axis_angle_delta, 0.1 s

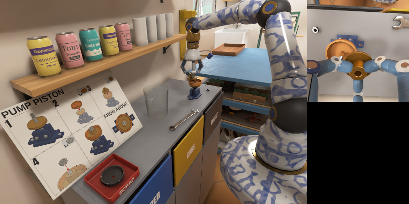R 518 -210 140, 1 -1 -100, 39 92 -1, 22, tips 0 -18 131, 17 9 131, -17 10 131. Base. Camera 62 588 485, 61 -64 -48, -75 -66 -8

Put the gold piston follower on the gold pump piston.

position: 0.0 -0.4 0.0; gripper: 0.7; thumb: 0.0 1.7 -1.2; index: -2.3 -1.3 -2.0; middle: 2.1 -1.5 -2.0
base: 0.0 0.0 0.0
